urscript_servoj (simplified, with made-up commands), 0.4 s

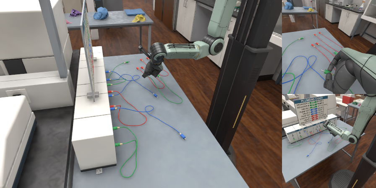R joints -14 -1 100 -33 -108 150, 472 -48 76, 44 -16 -88, -68 -70 -21, 0, tips 22 42 129, 25 66 131, 8 53 76, -13 51 67. Torso joints 822. Base. Camera 685 953 680, -15 -80 -58, -98 18 0
servoj([-0.2380, -0.0176, 1.7507, -0.5807, -1.8928, 2.6230])
rq_move(255)
set_thumb([0.022, 0.042, 0.129])
set_index([0.025, 0.066, 0.131])
set_middle([0.008, 0.053, 0.076])
set_ring([-0.013, 0.051, 0.067])
set_torso([0.822])
set_base([0.000, 0.000, 0.0000])

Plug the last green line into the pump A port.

servoj([-0.4316, 0.0187, 1.7894, -0.5206, -1.8391, 2.5741])
set_thumb([0.023, 0.051, 0.124])
set_index([0.026, 0.056, 0.126])
